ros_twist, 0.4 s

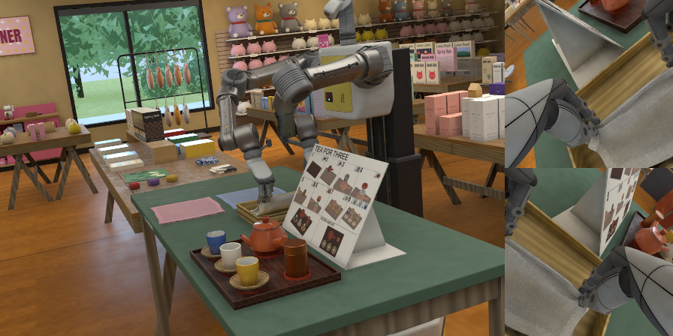R 525 144 74, 0 -24 -97, -7 97 -24, 0, tips 16 38 136, 25 54 136, 9 55 135, -11 52 132. L 339 144 75, -1 -25 -97, -7 -97 25, 0, tips 17 -42 134, 27 -55 136, 7 -50 135, -11 -51 131. Base. Camera 1191 1855 593, -34 -92 -21, -92 37 -11

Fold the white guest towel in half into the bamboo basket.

right_twist: {linear: {x: 0.000, y: 0.060, z: -0.061}, angular: {x: -0.10, y: 0.01, z: 0.00}}
right_gripper: {position: 0.000}
right_thumb: {thumb_x: 0.000, thumb_y: 0.000, thumb_z: 0.000}
right_index: {index_x: 0.000, index_y: 0.000, index_z: 0.000}
right_middle: {middle_x: 0.000, middle_y: 0.000, middle_z: 0.000}
right_ring: {ring_x: 0.000, ring_y: 0.000, ring_z: 0.000}
left_twist: {linear: {x: -0.001, y: 0.060, z: -0.060}, angular: {x: -0.12, y: 0.01, z: 0.00}}
left_gripper: {position: 0.000}
left_thumb: {thumb_x: 0.000, thumb_y: 0.000, thumb_z: 0.000}
left_index: {index_x: 0.000, index_y: 0.000, index_z: 0.000}
left_middle: {middle_x: 0.000, middle_y: 0.000, middle_z: 0.000}
left_ring: {ring_x: 0.000, ring_y: 0.000, ring_z: 0.000}
cmd_vel: {linear: {x: 0.000, y: 0.000}, angular: {z: 0.000}}
